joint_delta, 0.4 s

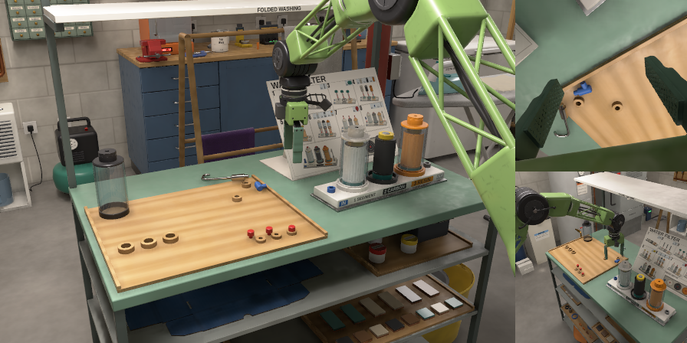R joints 0 43 76 0 61 103, 990 -2 135, 0 0 -100, -97 23 0, 94. Torso joints 546. Base. Camera -140 563 592, 86 -35 -38, -38 -92 0

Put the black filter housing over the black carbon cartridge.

R499500500499500501500 B541503584
